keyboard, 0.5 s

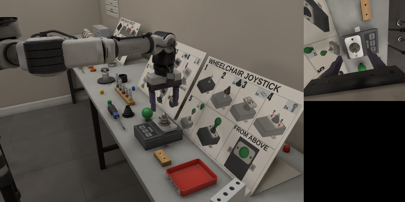R 29 410 820, 0 100 1, -91 0 -41, 76. Base. Camera 541, -2 43 90, 100 4 0

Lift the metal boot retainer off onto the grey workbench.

> a1 f55 w1
